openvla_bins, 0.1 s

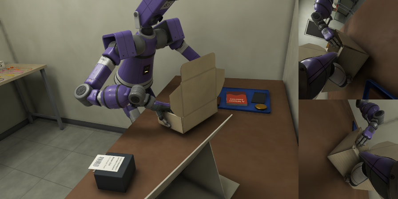R 103 122 1043, 43 90 -6, 79 -34 51, 4, tips 15 40 123, 21 59 124, 4 60 124, -12 60 121. L 304 30 1179, 44 90 -5, 78 -35 52, 4, tips 16 -39 123, 21 -58 125, 4 -58 124, -13 -58 121. Base. Camera 611, -11 -90 -43

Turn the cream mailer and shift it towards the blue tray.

129 130 129 128 128 128 0 128 128 128 128 128 128 128 128 128 128 128 128 129 130 130 128 128 128 0 128 128 128 128 128 128 128 128 128 128 128 128 128 128 128
